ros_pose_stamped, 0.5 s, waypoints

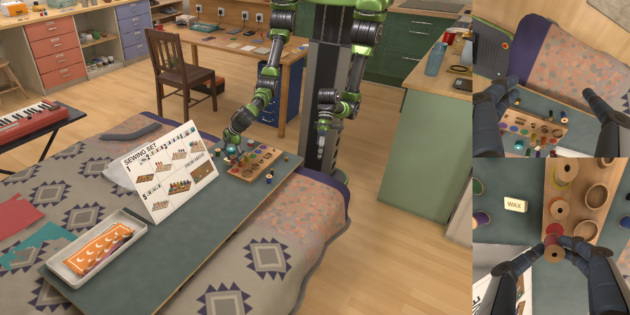R 695 -132 92, 4 4 -100, -16 99 4, 20, tips 0 -17 145, 12 19 146, -12 20 146. L 517 231 177, 1 0 -100, 94 34 1, 100, tips 0 59 146, 12 -58 146, -12 -58 146. Base. Camera 1828 671 1042, -68 -47 -56, -56 83 -1
right_pose: {position: {x: 0.6950, y: -0.1319, z: 0.0924}, orientation: {x: -0.081, y: 0.996, z: 0.020, w: 0.022}}
right_gripper: {position: 0.0199}
right_thumb: {thumb_x: 0.0000, thumb_y: -0.0170, thumb_z: 0.1451}
right_index: {index_x: 0.0115, index_y: 0.0195, index_z: 0.1461}
right_middle: {middle_x: -0.0115, middle_y: 0.0204, middle_z: 0.1464}
left_pose: {position: {x: 0.5173, y: 0.2306, z: 0.1772}, orientation: {x: 0.575, y: 0.818, z: 0.002, w: 0.004}}
left_gripper: {position: 0.0998}
left_thumb: {thumb_x: 0.0000, thumb_y: 0.0588, thumb_z: 0.1457}
left_index: {index_x: 0.0115, index_y: -0.0580, index_z: 0.1464}
left_middle: {middle_x: -0.0115, middle_y: -0.0581, middle_z: 0.1464}
base: {forward: 0.0000, left: 0.0000, turn_left: 0.000}

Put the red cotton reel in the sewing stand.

right_pose: {position: {x: 0.6934, y: -0.1245, z: 0.0896}, orientation: {x: -0.086, y: 0.996, z: 0.020, w: 0.020}}
right_gripper: {position: 0.0054}
right_thumb: {thumb_x: 0.0000, thumb_y: -0.0050, thumb_z: 0.1406}
right_index: {index_x: 0.0115, index_y: 0.0098, index_z: 0.1426}
right_middle: {middle_x: -0.0115, middle_y: 0.0094, middle_z: 0.1424}
left_pose: {position: {x: 0.5174, y: 0.2305, z: 0.1772}, orientation: {x: 0.575, y: 0.818, z: 0.002, w: 0.004}}
left_gripper: {position: 0.0999}
left_thumb: {thumb_x: 0.0000, thumb_y: 0.0591, thumb_z: 0.1457}
left_index: {index_x: 0.0115, index_y: -0.0583, index_z: 0.1471}
left_middle: {middle_x: -0.0115, middle_y: -0.0583, middle_z: 0.1471}
